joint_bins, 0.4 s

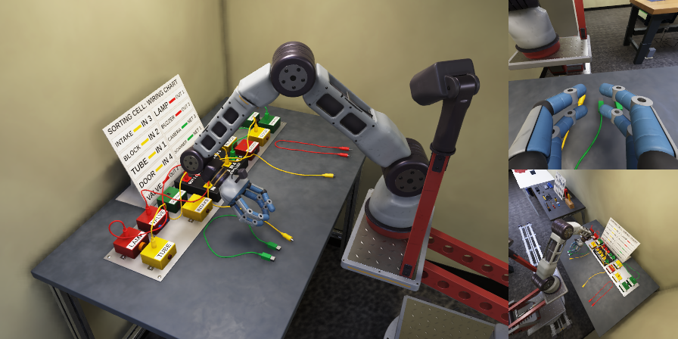R joints -21 43 99 19 94 -74, 635 213 103, -85 3 -53, 6 100 -4, 18, tips 18 -17 147, 18 17 146, -18 17 146, -18 -17 146. Torso joints 345. Base. Camera 270 1027 930, 35 -72 -60, -91 -42 -2

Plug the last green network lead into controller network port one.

120 150 125 135 131 117 37 128 128 128 128 128 128 128 128 128 128 128 128 128 128 128 128
